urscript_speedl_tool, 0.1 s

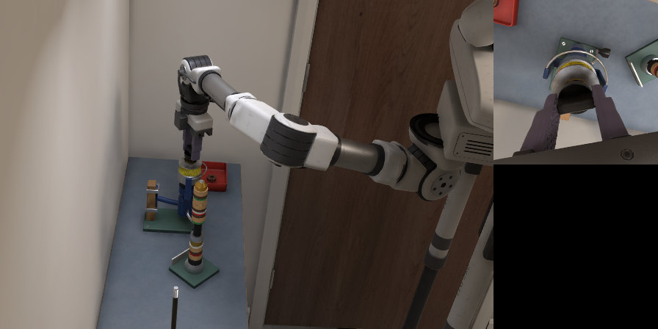R -39 955 1435, 0 100 0, 51 0 -86, 35. Camera 1189, 6 56 82, 99 -10 0

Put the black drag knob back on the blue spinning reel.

speedl(in_tool([-0.001, 0.000, 0.017, 0.00, 0.00, 0.00]), a=5)
rq_move(255)
